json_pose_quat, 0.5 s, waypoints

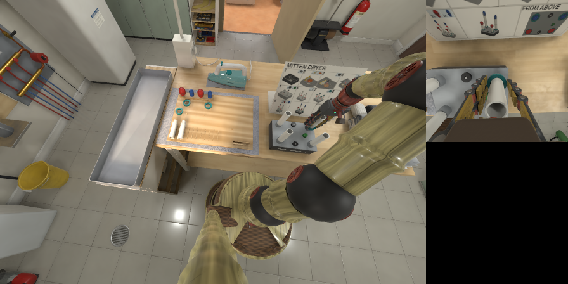R 459 -339 106, -1 0 -100, -5 -100 0, 48. Base. Camera 34 191 797, 38 3 -92, 6 -100 0
{"arm": {"position": [0.459, -0.339, 0.106], "rotation": [0.001, -1.000, 0.027, 0.003], "gripper": 0.048}, "base": [0.000, 0.000, 0.000]}

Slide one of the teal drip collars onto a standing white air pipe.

{"arm": {"position": [0.459, -0.339, 0.104], "rotation": [0.000, -1.000, 0.028, 0.002], "gripper": 0.063}}
